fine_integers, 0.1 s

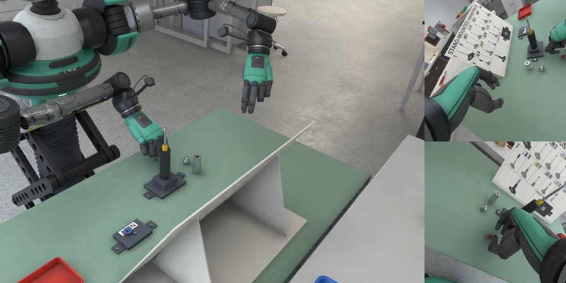R 408 66 23, 3 10 -99, 100 1 4, 5, tips 17 32 105, 18 61 106, 6 43 71, -10 40 63, -21 39 57. L 564 264 173, 1 -1 -100, -58 81 -1, 30, tips 15 -24 124, 24 -69 125, 7 -69 126, -10 -40 66, -21 -39 59. Base. Camera 1066 -528 656, -51 66 -55, 76 64 6
40755,6634,2332,-21749,-22010,-1454,543,1731,3175,10466,1822,6105,10600,639,4332,7122,-1001,4038,6283,-2142,3949,5711,56439,26406,17275,-9584,29859,-138,2985,1518,-2425,12447,2410,-6905,12531,664,-6915,12553,-982,-4035,6603,-2139,-3933,5931,0,0,0

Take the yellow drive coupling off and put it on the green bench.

41936,5609,6995,-21732,-22021,-1441,968,1731,2931,10683,1780,6500,10822,640,4332,7323,-1001,4038,6483,-2061,3935,5931,56434,26385,17291,-9585,29858,-133,3016,1533,-2433,12448,2407,-6910,12529,661,-6883,12547,-989,-4058,6555,-2099,-3935,5940,0,-4,-1
